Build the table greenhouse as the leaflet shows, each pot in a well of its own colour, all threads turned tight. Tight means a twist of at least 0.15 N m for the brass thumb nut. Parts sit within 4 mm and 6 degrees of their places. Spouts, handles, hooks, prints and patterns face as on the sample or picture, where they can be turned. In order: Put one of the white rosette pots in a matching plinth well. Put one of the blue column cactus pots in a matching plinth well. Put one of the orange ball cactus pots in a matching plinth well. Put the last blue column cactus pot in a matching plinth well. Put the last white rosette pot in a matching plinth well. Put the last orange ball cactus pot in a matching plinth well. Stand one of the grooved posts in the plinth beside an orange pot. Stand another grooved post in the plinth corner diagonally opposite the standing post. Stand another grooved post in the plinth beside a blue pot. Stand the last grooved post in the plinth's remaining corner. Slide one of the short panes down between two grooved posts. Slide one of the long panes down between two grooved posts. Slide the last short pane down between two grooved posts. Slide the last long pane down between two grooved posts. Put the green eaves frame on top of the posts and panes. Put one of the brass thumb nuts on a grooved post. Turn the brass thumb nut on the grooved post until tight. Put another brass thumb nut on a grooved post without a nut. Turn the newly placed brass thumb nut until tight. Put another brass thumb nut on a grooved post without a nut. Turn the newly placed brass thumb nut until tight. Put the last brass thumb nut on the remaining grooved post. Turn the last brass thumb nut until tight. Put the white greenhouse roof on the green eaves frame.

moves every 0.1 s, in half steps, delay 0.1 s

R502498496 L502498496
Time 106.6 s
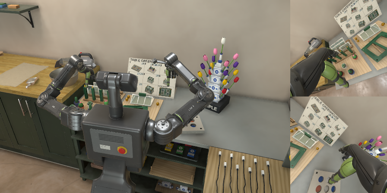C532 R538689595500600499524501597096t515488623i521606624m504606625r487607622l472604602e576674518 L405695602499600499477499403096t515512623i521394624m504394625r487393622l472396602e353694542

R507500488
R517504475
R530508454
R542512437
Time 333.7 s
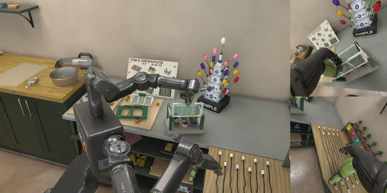C532 R558705417499600500590501545096t515488623i521606624m504606625r487607622l472604602e491685353 L564713560498600506505507400000t516462624i524447625m506447626r490457556l478458551e492667554

hold
hold
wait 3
L492496503
hold
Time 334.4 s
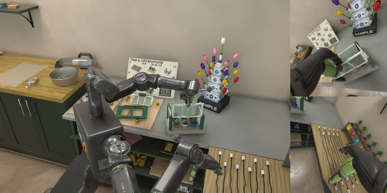C532 R558705417499600500590501544096t515488623i521606624m504606625r487607622l472604602e491685353 L564713560498600506505507400000t516462624i524447625m506447626r490457556l478458551e492667555

hold
hold
L498514499
L497532501
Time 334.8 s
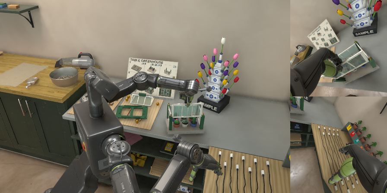C532 R558705417499600500590501545096t515488623i521606624m504606625r487607622l472604602e491685353 L563713560498600506505506400000t516462624i524447625m506447626r490457556l478458551e492667555

L497544503502500501500
L497548503
L497552501502502501500
L497550501
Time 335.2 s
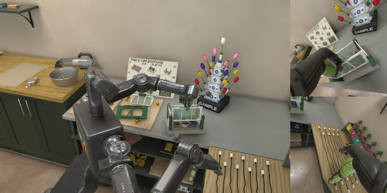C532 R558705417499600500590501544096t515488623i521606624m504606625r487607622l472604602e491685353 L563723560497600507505507400000t516462624i524447625m506447626r490457556l478458551e493674556

L497550501
L497548501
L497542501
L497530501
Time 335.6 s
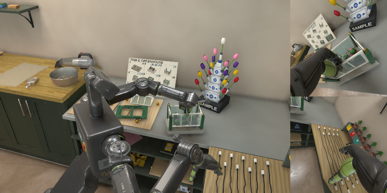C532 R558705417499600500590501545096t515488623i521606624m504606625r487607622l472604602e491685353 L563735560497600508504508400000t516462624i524447625m506447626r490457556l478458551e494680557

L497514501
hold
L496500500
hold
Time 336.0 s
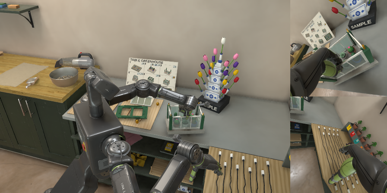C532 R558705417499600500590501544096t515488623i521606624m504606625r487607622l472604602e491685353 L563737560497600508504508400000t516462624i524447625m507447626r490457556l478458551e494681557

Lt501491497i498505498m500505497
Lt500497499i499502499m500502499
Lt500501500i500499500m500499500
Lt500503500i501497500m500497500
Lt500505500i500495500m500495500
Lt500517500i500482500m499482500r500502504l501502502
Lt500513500i500485500m500485500r500501504l500501503
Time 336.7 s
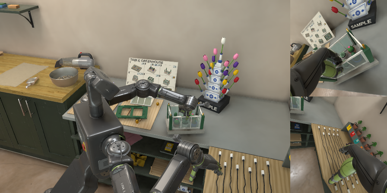C532 R558705417499600500590501545096t515488623i521606624m504606625r487607622l472604602e491685353 L563738560497600508504508400015t516469624i524440626m507439626r490458557l478458551e494681557

Lt500508500i499490500r500502507l500501504
Ll500501503
Lr500500503l501503504
L497494501r500500502l501502503
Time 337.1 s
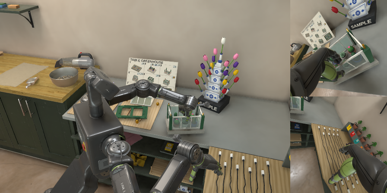C532 R558705417499600500590501545096t515488623i521606624m504606625r487607622l472604602e491685353 L563738560497600508504508400033t516477624i523430626m507429626r490460563l478461556e494681557

L497480501r500500502l501500503
L497462503l500500502
L492440508500504500500r500500501l500500501
L484426517500508500500l500500501
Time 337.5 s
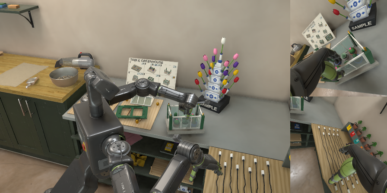C532 R558705417499600500590501545096t515488623i521606624m504606625r487607622l472604602e491685353 L563730561497600508503508400033t516477624i523430626m507429626r490460565l479461559e493677558

L470432539500518500500e464450554
L457446560498528499500e441452583
L449468569498534499500
L446486566496536498500
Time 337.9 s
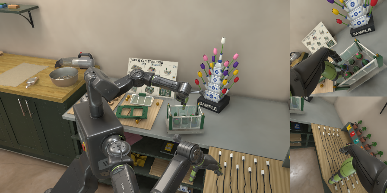C532 R558705417499600500590501545096t515488623i521606624m504606625r487607622l472604602e491685353 L555719571499600507485507401033t516477624i523430626m507429626r490460566l479461560e481668574

L443500563496536498500
L443506558498536499500
L442510556498536499500e410504568
L440512555498536499500e407504560
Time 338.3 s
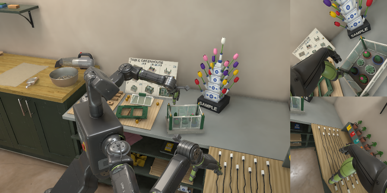C532 R558705417499600500590501545096t515488623i521606624m504606625r487607622l472604602e491685353 L543721584501600505459505409033t516477624i523430626m507429626r490460566l479461560e462668592

L437512551498536499500
L435512551497536501500
L434512548499534502500
L434512544500534500500
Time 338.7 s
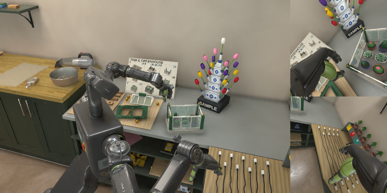C532 R558705417499600500590501545096t515488623i521606624m504606625r487607622l472604602e491685353 L530724595502600503436504423033t516477624i523430626m507429626r490460566l479461560e441672602

L431514540498536499500
L427514539497536501500
L426514536499536502500
L426514531499536502500
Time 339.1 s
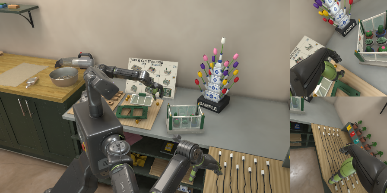C532 R558705417499600500590501545096t515488623i521606624m504606625r487607622l472604602e491685353 L515727602502600502418503443033t516477624i523430626m507429626r490460566l479461560e418678606

L425514529499534502500
L424512524499534502500
L422514521499536502500
L419516518499538502500
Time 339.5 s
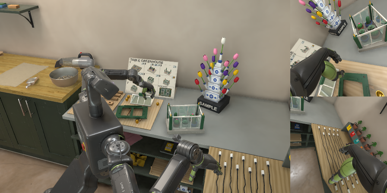C532 R558705417499600500590501544096t515488623i521606624m504606625r487607622l472604602e491685353 L498730608502600500406502467033t516477624i523430626m507429626r490460566l479461560e398684603

L418522515499536502500
L418530513501536503500
L420544509501534503500
L425558507499532502500e447524467
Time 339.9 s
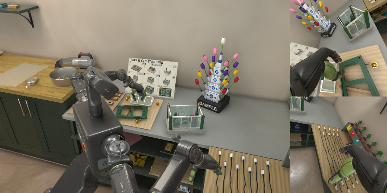C532 R557705417499600500590500545096t515488623i521606624m504606625r487607622l472604602e491685353 L480737610501600500400501492033t516477624i523430626m507429626r490460566l479461560e382689596

L444570504499524502500
L466572503501516503500
L482562501501508503500
L496546500
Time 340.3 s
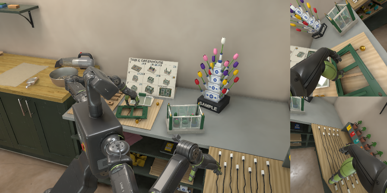C532 R557705417500600500590500545096t515488623i521606624m504606625r487607622l472604602e491685353 L471750611499600500400499505033t516477624i523430626m507429626r490460566l479461560e377691593

L500524500
hold
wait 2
L502500501
L503508499500502500500
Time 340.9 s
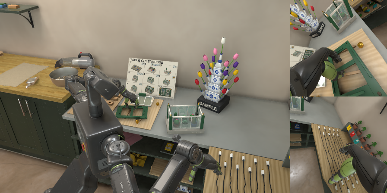C532 R557705417500600500590500545096t515488623i521606624m504606625r487607622l472604602e491685353 L471754611499600500400499505033t516477624i523430626m507429626r490460566l479461560e377691593

L502524496
L501534498500502500500
L502536501500502500500
L503526499
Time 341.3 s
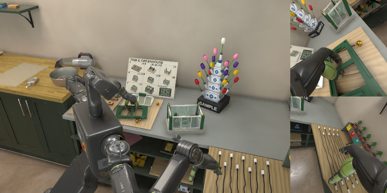C532 R557705417499600500590500545096t515488623i521606624m504606625r487607622l472604602e491685353 L471760610500600500400500507033t516477624i523430626m507429626r490460566l479461560e379691594

hold
L498510499t499498500
hold
hold
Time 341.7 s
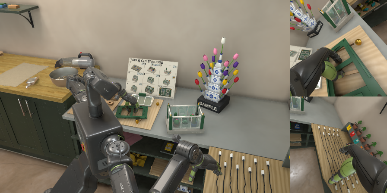C532 R557705417500600500590500545096t515488623i521606624m504606625r487607622l472604602e491685353 L471761610499600500400499507034t515478624i523430626m507429626r490460566l479461560e379691595

Lt500495500i500506500m500506500
hold
Li500506500m500506500
Lt500495500i500506500m500506500
Li500506500m500506500
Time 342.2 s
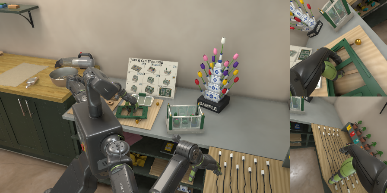C532 R557705417500600500590500545096t515488623i521606624m504606625r487607622l472604602e491685353 L471761610499600500400499507025t515477624i524437626m507437626r490460566l479461560e379691595

Lt500499500i500506500m500506500
Li500507500m500506500
Li500507500m500506500
Li500507500m500506500
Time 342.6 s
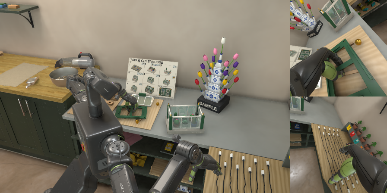C532 R557705417500600500590500544096t515488623i521606624m504606625r487607622l472604602e491685353 L471761610499600500400499507018t515477625i524445626m507444626r490460566l479461560e379691595

Lt500496500i500503499m499502499
Lt501491499i499503498m499502498r500500499l500500499
L499510502t501485497i498504497m499504497r500500497l501500497
Lt502483496i498506497m500505497
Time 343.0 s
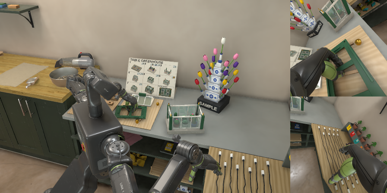C532 R557705417500600500590500545096t515488623i521606624m504606625r487607622l472604602e491685353 L471761610499600500400499507015t515476625i523447625m506447625r490460564l479461558e379691595

Lr500500497l501499497
L502500501t501483496i499507498m500506498r500500497l501500497
L502480501l500500498
L502452501i499508497r500500497l500500498
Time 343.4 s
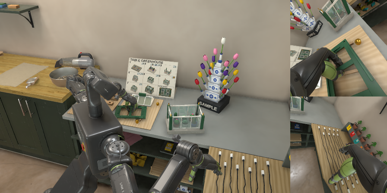C532 R557705417500600500590500544096t515488623i521606624m504606625r487607622l472604602e491685353 L471761610499600500400499507013t515474624i524447626m507447625r490460561l480461555e379691595

L500426500t501487497i499507498m499506498l500500498
L501412498t501494499i499504499r500499497l500499498e489510491
L502402496t500503503i501497502m500497503r500500507l500500506
L517404492t500502502m501497502
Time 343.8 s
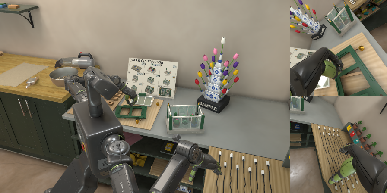C532 R557705417500600500590500544096t515488623i521606624m504606625r487607622l472604602e491685353 L471742610500600500400500507000t515463623i523452625m506452624r491460560l479461554e376692593

L534420486t500499502
L528456490t500496501
L512486497t500495500
L502498501498498499500t500494500
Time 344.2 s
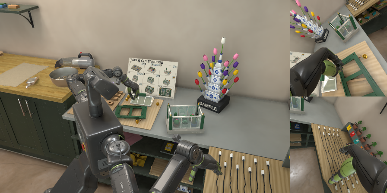C532 R558705417499600500590501545096t515488623i521606624m504606625r487607622l472604602e491685353 L476731608499600500400499507000t515462625i524450626m507450625r491460566l479461559e380690595

Lt500494498i499503499m499502499r500500499
L500500500500500500500t501491497i498505498m499504498r500500497l500500498
Lt500497499i499502499m500502499l500500497
Lt500497499r500500497
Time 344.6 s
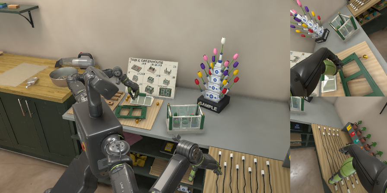C532 R557705417500600500590500545096t515488623i521606624m504606625r487607622l472604602e491685353 L476731608500600500400500506000t515458624i523450625m506450625r491460564l479461558e380690595

L500502500
L495516502t500503499i500496500m500495500r499500500
L490536504t500511500i502487500m500487500r499500502l500500502
L484556506t500515500i500488500m500484500r500499503
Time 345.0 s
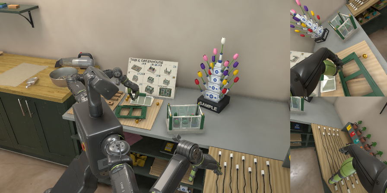C532 R558705417499600500590500544096t515488623i521606624m504606625r487607622l472604602e491685353 L475733608500600499400500506000t515460624i523448625m507447625r490460563l479461557e380690595

L481566509500502500500i500486500m500487500r500500502
L481570509t500507500r500500502l500500501
L482568507
L484554506
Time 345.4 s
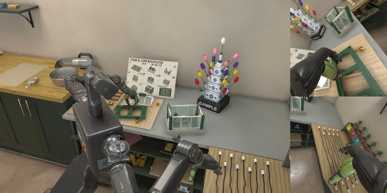C532 R557705417500600500590500545096t515488623i521606624m504606625r487607622l472604602e491685353 L471748610499600499400499507027t515474624i524432625m507432625r490460566l478461559e377691593

L490538504
hold
L500504500
hold
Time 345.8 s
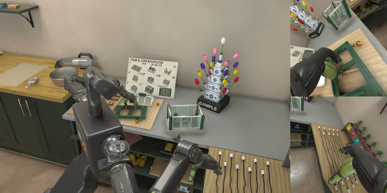C532 R557705417499600500590500545096t515488623i521606624m504606625r487607622l472604602e491685353 L469755611500600499400500507028t515475624i524432625m507432625r490460566l478461559e376691593

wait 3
L504500500
hold
hold
L502500501
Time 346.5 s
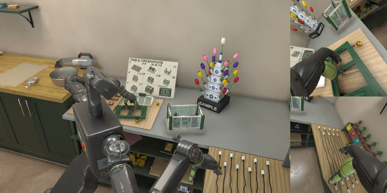C532 R557705417499600500590500545096t515488623i521606624m504606625r487607622l472604602e491685353 L469755611500600499400500507028t515475624i524432625m507432625r490460566l478461559e376691593

L500508500
L496518498502502501500
L498522499
L502520501
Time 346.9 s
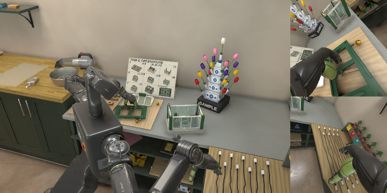C532 R557705417500600500590500545096t515488623i521606624m504606625r487607622l472604602e491685353 L469758610499600500400499508028t515475624i524432625m507432625r490460566l478461559e377691593

L504516500
L506510501
L509506499
L512502498
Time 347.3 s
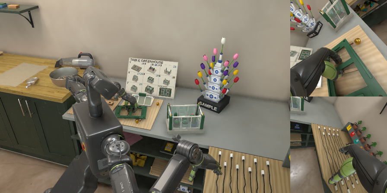C532 R557705417500600500590500545096t515488623i521606624m504606625r487607622l472604602e491685353 L470761610499600500400499508028t515475624i524432625m507432625r490460566l478461559e379690594

L513500499
L515500500
L516502498t500499500
L516504498
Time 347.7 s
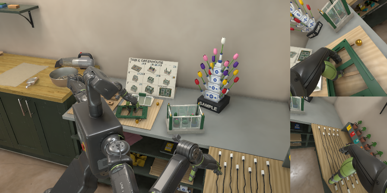C532 R557705417500600500590500545096t515488623i521606624m504606625r487607622l472604602e491685353 L473761610499600500400499508029t515475624i524432625m507432625r490460566l478461559e381690596

L512506498
L509504499
L502502501
L497500501
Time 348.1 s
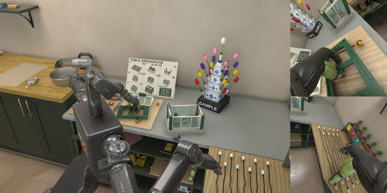C532 R558705417499600500590500545096t515488623i521606624m504606625r487607622l472604602e491685353 L475762610499600500400499508029t515475624i524432625m507432625r490460566l478461559e383690597

L493500501
L494500499
L496500500
hold
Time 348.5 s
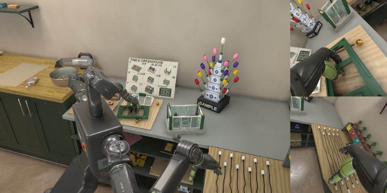C532 R557705417499600500590500544096t515488623i521606624m504606625r487607622l472604602e491685353 L474762610499600500400499508028t515475624i524432625m507432625r490460566l478461559e382690596

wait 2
Lt500495500i500505500m500504500
hold
Li500505500m500504500
Lt500496500i500505500m500504500
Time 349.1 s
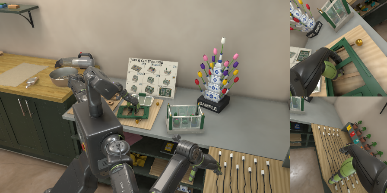C532 R557705417499600500590500545096t515488623i521606624m504606625r487607622l472604602e491685353 L473763610499600500400499508022t515471624i524435625m507435625r490460566l478461559e382690596

Lt500496500i500505500m500504500
Lt500496500i500501500m500504500
Lt500501500m500502500
Lt500494498i499504499r500500499l501500500
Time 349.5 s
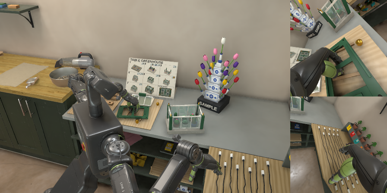C532 R557705417499600500590500545096t515488623i521606624m504606625r487607622l472604602e491685353 L473762610499600500400499508016t515469625i524438626m507439625r490460566l478461559e382690596

Lt501489496i499507498m499504498r500500497l501500498
Lt501484495i499508497m499506497
L500488500t501486496r500500497l501500497
L500470500t501486496r500500497
L500446500l501500498
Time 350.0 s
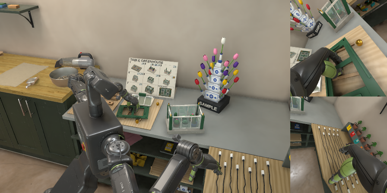C532 R558705417499600500590501545096t515488623i521606624m504606625r487607622l472604602e491685353 L473761610499600500400499508013t515467624i524440625m506439625r490460563l479461556e382690596

L500426500r500500497l500500498e485506489
L501410498e488508493
L504402495r500499497l500500498e499506497
L517402492
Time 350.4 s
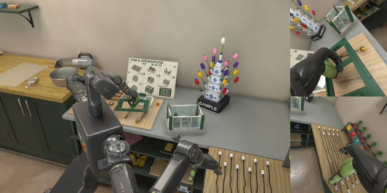C532 R557705417499600500590501545096t515488623i521606624m504606625r487607622l472604602e491685353 L474745610499600500400499508013t515467624i524440625m506439625r490460560l479461554e379691594

L538408483499498502500r500499498l500499498
L560424476
L581442469500498500500
L591464465500496500500t502486496r499499499l500499499
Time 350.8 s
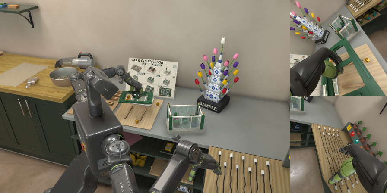C532 R557705417500600500590500545096t515488623i521606624m504606625r487607622l472604602e491685353 L483727606499600500400499507013t515467624i524440625m506439625r490459557l478460552e385688598

L596478463500496500500
L598486464501496498500
L598488464m500506497r500499499l500499499
L599488462501498498500e596466510
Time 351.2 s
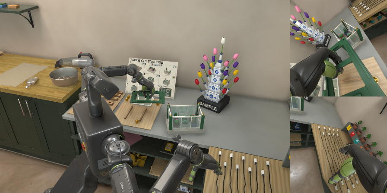C532 R558705417499600500590501544096t515488623i521606624m504606625r487607622l472604602e491685353 L507722597499600501400499504013t515467624i524440625m506439625r490458556l478459551e409680605

L597490461501496498500e599466503
L597488461e599470497
L595490460500496500500e600476490
L593490461e598480483
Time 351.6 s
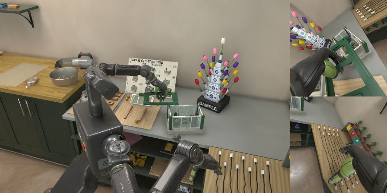C532 R558705417499600500590501545096t515488623i521606624m504606625r487607622l472604602e491685353 L528721589499600501400498502013t515467624i524440625m506439625r490457556l478458551e430673604

L593488459499496497500e594482477
L593490461499496497500e591486471
L591494460501496498500e594488464
L587500463500496500500
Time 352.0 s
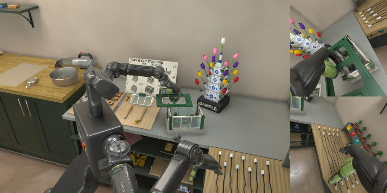C532 R558705417499600500590501544096t515488623i521606624m504606625r487607622l472604602e491685353 L546720582499600500400499499013t515467624i524440625m506439625r490457556l478458551e446671600

L579508466
L558518475501498498500
L534524486
L515522495
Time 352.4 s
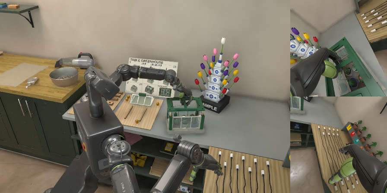C532 R558705417499600500590501545096t515488623i521606624m504606625r487607622l472604602e491685353 L562723575499600500400499497013t515467624i524440625m506439625r490457556l478458551e463671592

hold
hold
hold
hold
hold
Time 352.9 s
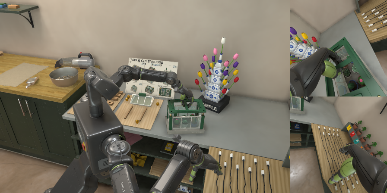C532 R558705417499600500590501544096t515488623i521606624m504606625r487607622l472604602e491685352 L564725574499600501400499497013t515467624i524440625m506439625r490457556l478458551e465673591

hold
L495496502
L493496501
hold
hold
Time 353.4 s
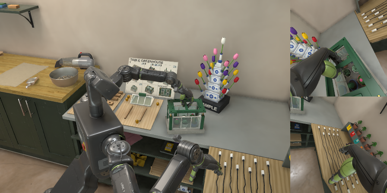C532 R558705417499600500590501544096t515488623i521606624m504606625r487607622l472604602e491685352 L563725575499600501400499497013t515467624i524440625m506439625r490457556l478458551e465673591

hold
L498504504499496502500
L499510506500494504500
L498516506
L497516503
